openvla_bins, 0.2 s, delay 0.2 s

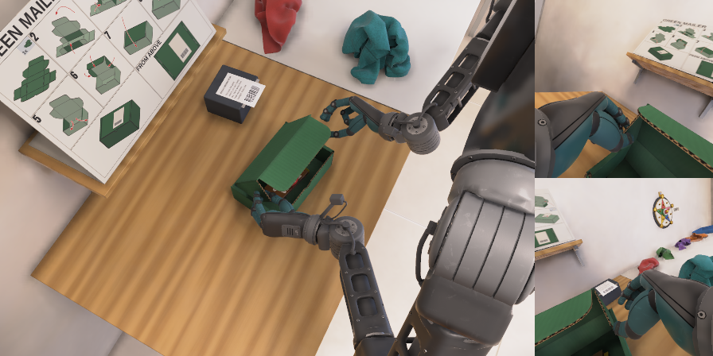R 150 -128 1151, -78 34 53, -20 -93 31, 30, tips 15 24 124, 24 69 125, 6 68 125, -10 40 66. L -10 45 1093, -40 -51 76, 91 -29 29, 1, tips 20 -39 124, 25 -57 127, 6 -52 126, -10 -43 55. Base. Camera 1138, -4 -42 -91

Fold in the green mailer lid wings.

128 122 120 139 133 102 75 128 128 128 128 128 128 128 128 128 128 128 128 128 128 128 128 128 128 0 128 128 128 128 128 128 128 128 128 128 128 128 128 128 128
